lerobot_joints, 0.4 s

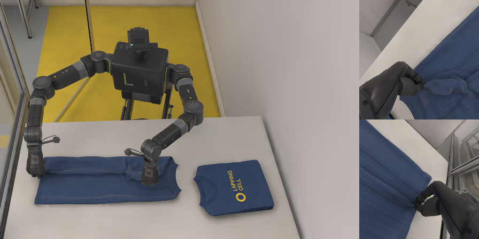R joints 99 44 -86 61 86 -62 2, 683 -337 830, -12 -4 -99, 96 25 -13, 0, tips 14 41 125, 22 50 125, 8 50 127, -13 47 121, -28 49 110. L joints 112 23 -98 57 93 -83 39, 648 166 889, -42 -4 -91, -91 -8 42, 0, tips 13 -41 125, 22 -50 126, 1 -50 126, -13 -47 122, -28 -49 109. Torso joints 168. Base. Camera 1600 350 2465, -65 -4 -76, -15 99 8
{"right_j1.pos": 98.8, "right_j2.pos": 44.2, "right_j3.pos": -85.9, "right_j4.pos": 60.9, "right_j5.pos": 86.1, "right_j6.pos": -62.1, "right_j7.pos": 2.2, "right_grip.pos": 0, "right_thumb_x.pos": 14.4, "right_thumb_y.pos": 40.5, "right_thumb_z.pos": 124.6, "right_index_x.pos": 22.2, "right_index_y.pos": 49.6, "right_index_z.pos": 125.5, "right_middle_x.pos": 7.9, "right_middle_y.pos": 50.3, "right_middle_z.pos": 126.8, "right_ring_x.pos": -12.8, "right_ring_y.pos": 47.0, "right_ring_z.pos": 121.4, "right_little_x.pos": -27.6, "right_little_y.pos": 48.6, "right_little_z.pos": 109.6, "left_j1.pos": 111.7, "left_j2.pos": 22.9, "left_j3.pos": -97.7, "left_j4.pos": 57.1, "left_j5.pos": 92.6, "left_j6.pos": -82.8, "left_j7.pos": 39.0, "left_grip.pos": 0, "left_thumb_x.pos": 13.0, "left_thumb_y.pos": -40.7, "left_thumb_z.pos": 125.1, "left_index_x.pos": 22.0, "left_index_y.pos": -50.2, "left_index_z.pos": 125.7, "left_middle_x.pos": 1.3, "left_middle_y.pos": -50.5, "left_middle_z.pos": 126.1, "left_ring_x.pos": -12.6, "left_ring_y.pos": -47.0, "left_ring_z.pos": 121.7, "left_little_x.pos": -28.1, "left_little_y.pos": -49.0, "left_little_z.pos": 108.8, "t1.pos": 168.2, "forward.pos": 0.0, "left.pos": 0.0, "turn_left.pos": 0.0}

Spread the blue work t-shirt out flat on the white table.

{"right_j1.pos": 99.1, "right_j2.pos": 43.8, "right_j3.pos": -86.0, "right_j4.pos": 60.1, "right_j5.pos": 86.3, "right_j6.pos": -62.8, "right_j7.pos": 1.8, "right_grip.pos": 0, "right_thumb_x.pos": 19.1, "right_thumb_y.pos": 75.4, "right_thumb_z.pos": 106.3, "right_index_x.pos": 18.5, "right_index_y.pos": 30.1, "right_index_z.pos": 115.9, "right_middle_x.pos": 4.8, "right_middle_y.pos": 37.6, "right_middle_z.pos": 119.7, "right_ring_x.pos": -12.8, "right_ring_y.pos": 46.9, "right_ring_z.pos": 121.4, "right_little_x.pos": -27.6, "right_little_y.pos": 48.6, "right_little_z.pos": 109.6, "left_j1.pos": 110.4, "left_j2.pos": 22.1, "left_j3.pos": -97.8, "left_j4.pos": 54.6, "left_j5.pos": 92.7, "left_j6.pos": -81.9, "left_j7.pos": 37.4, "left_grip.pos": 1, "left_thumb_x.pos": 19.4, "left_thumb_y.pos": -76.8, "left_thumb_z.pos": 106.6, "left_index_x.pos": 18.9, "left_index_y.pos": -29.9, "left_index_z.pos": 116.1, "left_middle_x.pos": 4.5, "left_middle_y.pos": -39.8, "left_middle_z.pos": 120.5, "left_ring_x.pos": -12.6, "left_ring_y.pos": -47.3, "left_ring_z.pos": 121.7, "left_little_x.pos": -28.0, "left_little_y.pos": -48.9, "left_little_z.pos": 108.7, "t1.pos": 167.8, "forward.pos": 0.1, "left.pos": 0.0, "turn_left.pos": 0.0}
